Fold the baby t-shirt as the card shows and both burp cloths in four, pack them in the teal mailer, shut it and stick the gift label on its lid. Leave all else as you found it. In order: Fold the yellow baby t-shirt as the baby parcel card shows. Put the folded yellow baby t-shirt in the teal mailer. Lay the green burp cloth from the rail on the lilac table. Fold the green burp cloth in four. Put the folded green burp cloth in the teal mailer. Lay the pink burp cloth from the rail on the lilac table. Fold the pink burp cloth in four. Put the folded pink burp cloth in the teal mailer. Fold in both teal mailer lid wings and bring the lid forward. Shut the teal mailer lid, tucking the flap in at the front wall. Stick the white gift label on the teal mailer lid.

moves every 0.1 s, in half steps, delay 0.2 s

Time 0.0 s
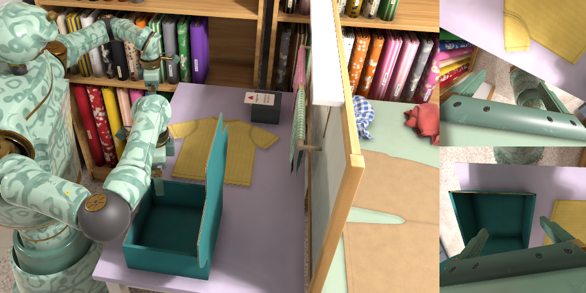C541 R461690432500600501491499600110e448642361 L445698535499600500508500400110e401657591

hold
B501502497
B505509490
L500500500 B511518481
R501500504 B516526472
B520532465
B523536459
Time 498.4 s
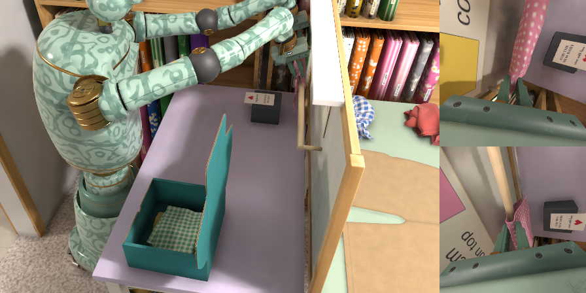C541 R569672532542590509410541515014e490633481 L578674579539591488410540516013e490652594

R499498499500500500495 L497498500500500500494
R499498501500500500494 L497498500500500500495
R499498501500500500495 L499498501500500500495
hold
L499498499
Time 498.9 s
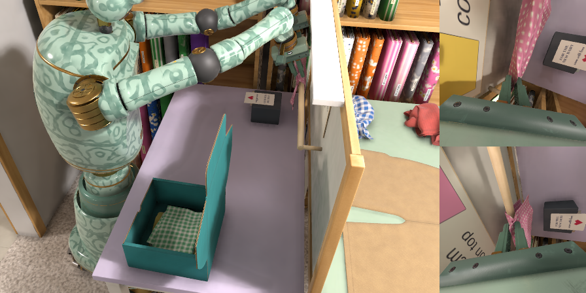C541 R569672532542590509410540515010e490633481 L578674579538592488410540516009e490652594

R499498499
hold
hold
hold
hold
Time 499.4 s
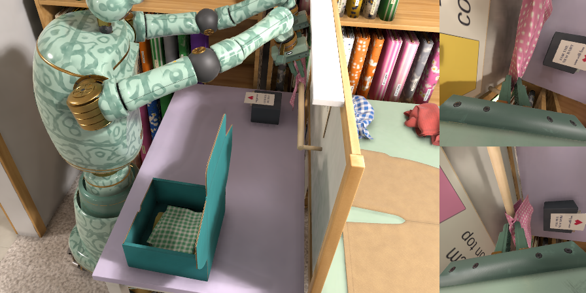C541 R569672532542590509410540515010e490633481 L578674579538592488410540516009e490652594

hold
hold
hold
hold
R497494500 L497494500
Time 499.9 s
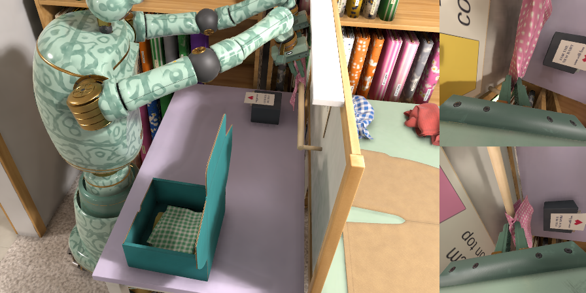C541 R569672532542590508410540515010e490633481 L578674579538592488410540516009e490652594

R494488500 L494488500
R492480503 L490478501
R489474503 L487472501
R487470504497502500500 L487468501
R486468503 L486468500
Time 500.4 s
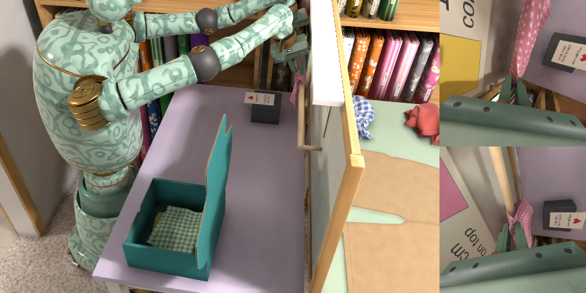C541 R567669532542590508410540515010e490631481 L576670579539591488410540516009e490651595

R486470503 L484470501500500497500
R486472500 L483472503
R482478501 L482478501500500500500
R480480503 L480480500
R479482501499500501500 L477482500
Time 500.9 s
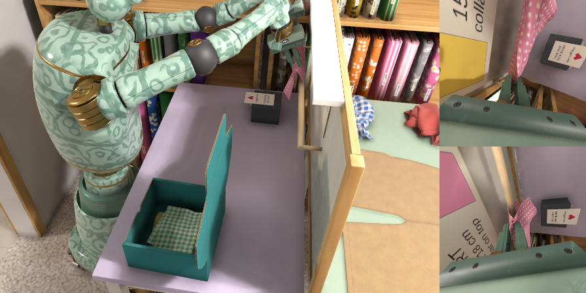C541 R564662533542590507410541516010e489626480 L573663579540591488410541516009e490651597

R476482501 L473482501501500501500
R473484501 L470484501
R472484500499502501500 L472484500500500503500
R470486499500502503500 L470486501
R469488500 L469486500
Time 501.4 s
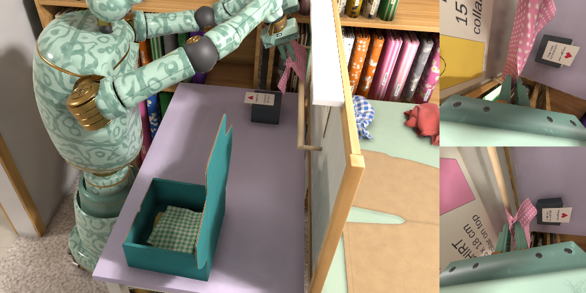C541 R558658533542591506410540516010e488622476 L566659580539591488410540516009e489652600

R470490499 L470490499
R472494497499500501500 L472494497e489498531
R470498496 L469498494500500503500e487494532
R467498493499500504500 L466498491e489492531
R468498487 L465498487500500503500e490498524
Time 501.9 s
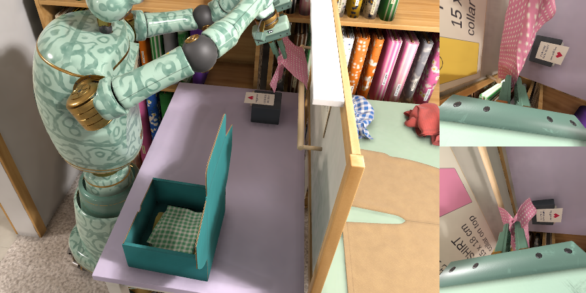C541 R551656533541591505410540516010e488619471 L559657579538592488409540515009e486653607

R469498483 L468498484
R475500486499502501500 L475498486500502503500
R480500491 L480498489
R489500494 L489498494e496490510
R494498497500500503500
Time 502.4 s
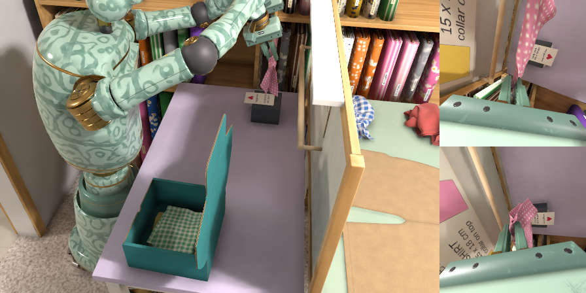C541 R544656530539592504409538516010e488617464 L552657576537592488409538516009e484652612

hold
hold
hold
hold
hold
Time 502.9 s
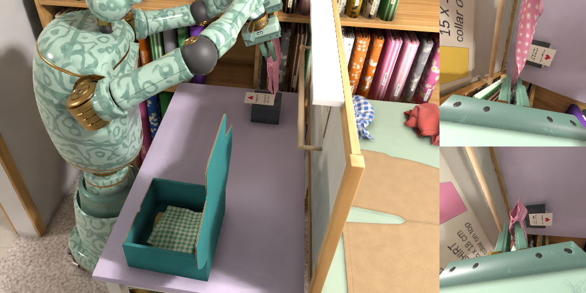C541 R543656530538592504409537516010e488617464 L551657576536592488409538516009e484651613

hold
hold
hold
hold
hold
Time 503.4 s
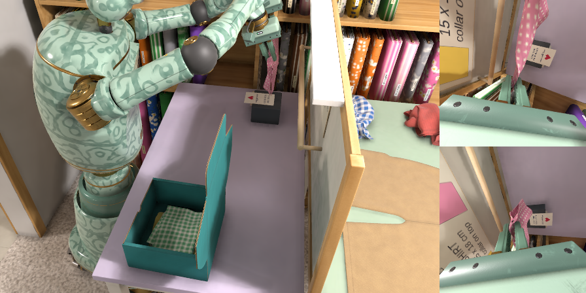C541 R543656530538592504409537516010e488617464 L551657576536592488409538516009e484651613

hold
hold
hold
hold
hold
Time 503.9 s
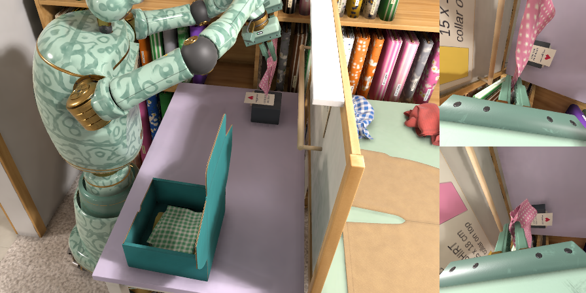C541 R543656530538592504409537516010e488617464 L551657576536592488409538516009e484651613

hold
hold
hold
hold
hold
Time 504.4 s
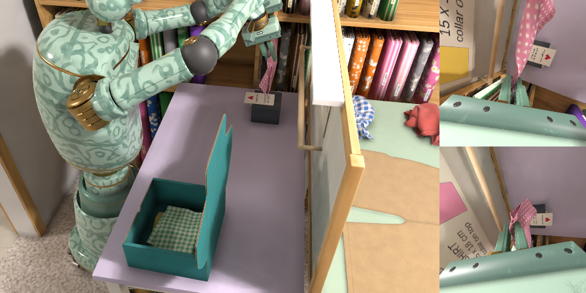C541 R543656530538592504409537516010e488617464 L551657576536592488409538516009e484651613

hold
hold
hold
hold
hold
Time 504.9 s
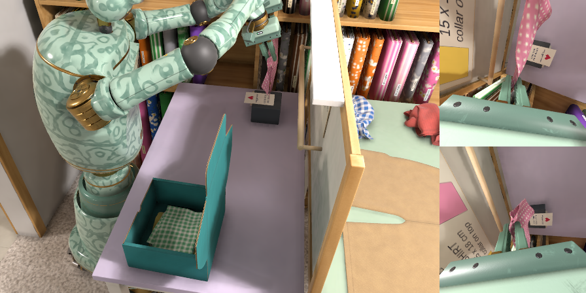C541 R543656530538592504409537516010e488617464 L551657576536592488409538516009e484651613

hold
hold
hold
hold
hold
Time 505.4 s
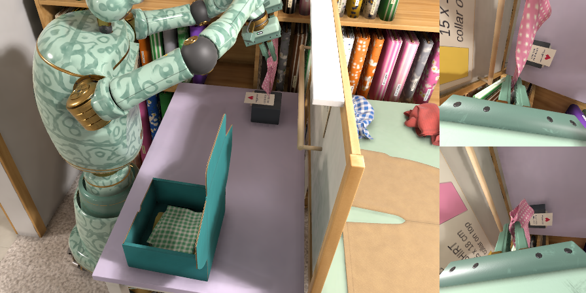C541 R543656530538592504409537516010e488617464 L551657576536592488409538516009e484651613

hold
hold
B498499497
B490495485
L496498499 B479491467
B469487451
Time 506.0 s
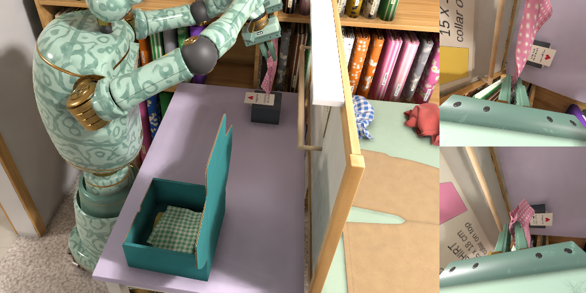C541 R543656529538592504409537517010e486617462 L551658575536592488409538517009e484651611

B465485444
B467485447
R500500503499500499500 B475489460
B487494479
hold
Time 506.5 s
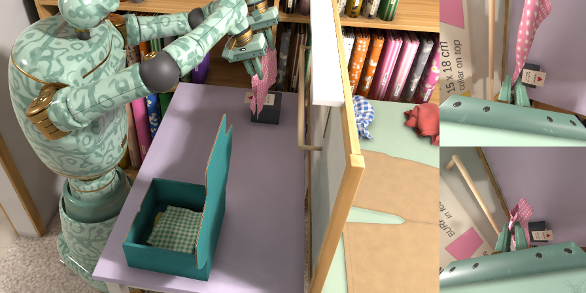C541 R527655495539592497413537532010e460617440 L543657539534592482413538532009e483651587

hold
hold
hold
hold
hold
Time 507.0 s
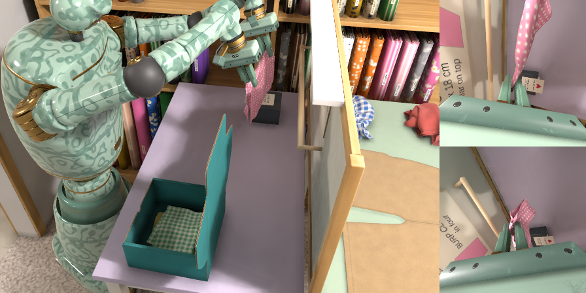C541 R525656492539592496414538534010e458616439 L542658536533592481414538534009e483651586

hold
hold
R494506497501496501500 L490506499501496501500
R489518494501492504500 L482516496501492504500
R483534489501488507500 L470532493500488506500
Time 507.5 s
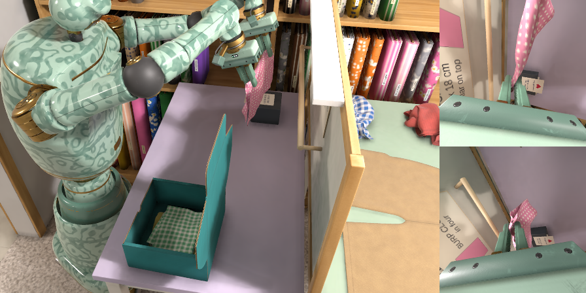C541 R525656492539592496414538534010e458617438 L542657536533592481414538534009e483651586

R479544484501486507500 L460544491501484507500
R475554483501484507500 L451554490501484507500
R473558482501484507500 L449558489503484508500
R472558483501484507500 L452558489503486508500
R475556486501486507500 L459554490501488507500
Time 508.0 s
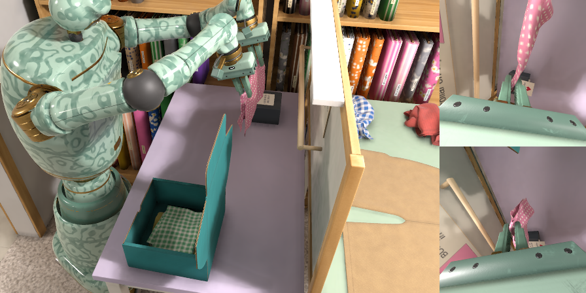C541 R520666489534594501408533523010e459623428 L532668534531594487409533523009e481656592

R475554489501492507500 L463552491501492507500e493528507
R476552490501498507500 L467550493501496507500
R476552490500500506500 L472550491501500507500
R477552491500500506500 L473552493500500506500
R477548494500500506500 L475550494500500506500
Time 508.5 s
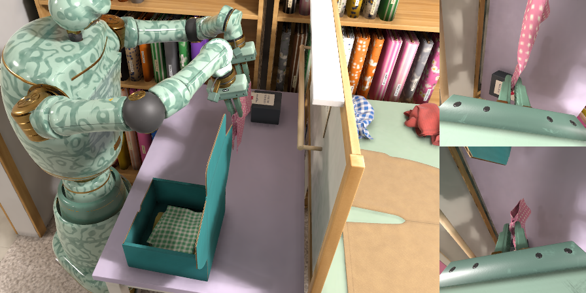C541 R514681485528596505405527517010e459631421 L523682531526596491405527516009e479662595

R480542494500500506500 L477544494500500506500
R484532496499502504500 L484532496
R489522497499500504500 L489520497501500504500
R494510500500500503500 L494508500
R497502500 L497502500
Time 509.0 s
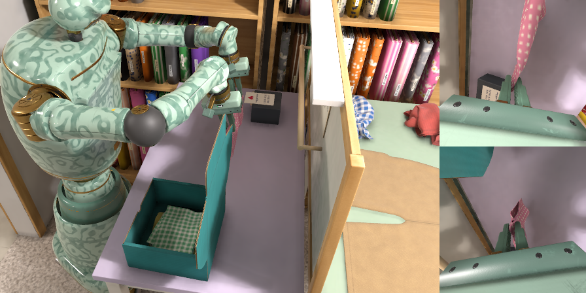C541 R509692484524597504404523517010e459636419 L517694530522597491404523516009e477668596

hold
hold
hold
hold
hold
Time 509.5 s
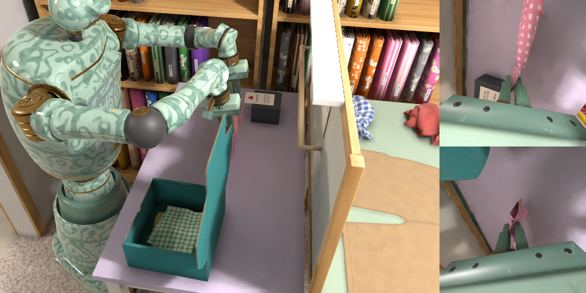C541 R509693484523597505404522517010e459636418 L517694530521597491404522516009e477668595

hold
R493504499 L493504499
R487510496 L487510496
R479520493 L480518494
R475524491501500501500 L473524493
